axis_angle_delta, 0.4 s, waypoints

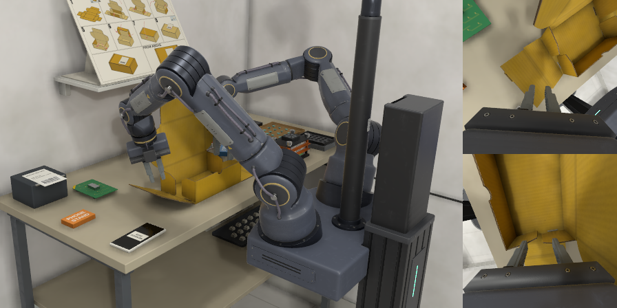R 497 -122 942, 1 0 -100, 100 -6 1, 51. L 476 201 970, -2 -30 -95, -63 -73 24, 20. Base. Camera -617 1252 1604, 58 -74 -35, -78 -62 2

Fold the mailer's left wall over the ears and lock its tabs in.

right position: 0.0 0.0 -0.5; rotation: 0.15 0.99 -0.05 0.5; gripper: 5.2
left position: 1.4 6.6 -2.9; rotation: -0.17 0.30 0.94 35.0
base: 0.0 0.0 0.0
